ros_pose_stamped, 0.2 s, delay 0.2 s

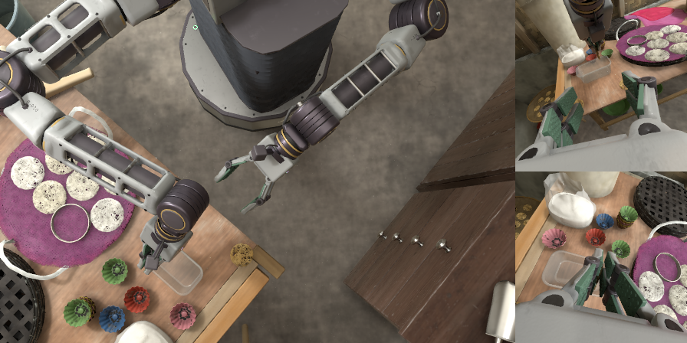R 526 -576 134, 21 -62 -75, -95 -32 0, 7. L 492 -338 150, 14 -88 -46, -99 -15 0, 77. Camera 560 -324 1061, -9 5 -99, 52 86 0
right_pose: {position: {x: 0.5258, y: -0.5757, z: 0.1343}, orientation: {x: 0.760, y: -0.547, z: 0.285, w: 0.206}}
right_gripper: {position: 0.0065}
left_pose: {position: {x: 0.4922, y: -0.3383, z: 0.1504}, orientation: {x: 0.649, y: -0.555, z: 0.395, w: 0.339}}
left_gripper: {position: 0.0765}

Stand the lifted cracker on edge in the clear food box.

right_pose: {position: {x: 0.5260, y: -0.5746, z: 0.1156}, orientation: {x: 0.760, y: -0.547, z: 0.284, w: 0.205}}
right_gripper: {position: 0.0069}
left_pose: {position: {x: 0.4924, y: -0.3384, z: 0.1502}, orientation: {x: 0.649, y: -0.555, z: 0.395, w: 0.339}}
